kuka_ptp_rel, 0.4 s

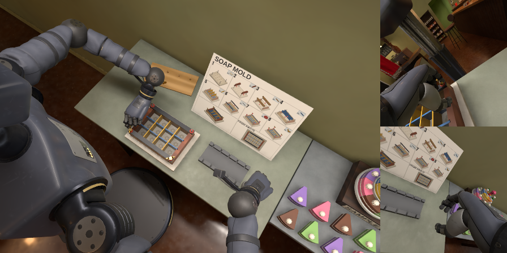R joints 99 87 -125 124 -138 44 -121, 439 -371 199, -1 0 -100, 100 -1 -1, 36, tips 15 21 125, 24 72 126, 6 72 126, -10 40 66, -21 39 59. L joints 60 34 -98 90 115 -87 -117, 303 131 87, -27 -6 -96, 94 21 -28, 25, tips 15 -21 124, 15 -79 126, 6 -43 74, -10 -40 66, -22 -39 60. Torso joints 879. Base. Camera 200 -334 1054, 25 28 -93, 75 -66 1

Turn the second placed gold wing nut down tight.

R: PTP_REL {A1 0.04, A2 0.31, A3 0.02, A4 0.26, A5 -0.09, A6 0.06, A7 -0.09}
L: PTP_REL {A1 -0.70, A2 -3.29, A3 0.58, A4 -0.15, A5 -0.41, A6 1.16, A7 2.99}
L: GRIP(20.3)
L: SET_index({index_x 0.8, index_y 4.6, index_z -0.4})
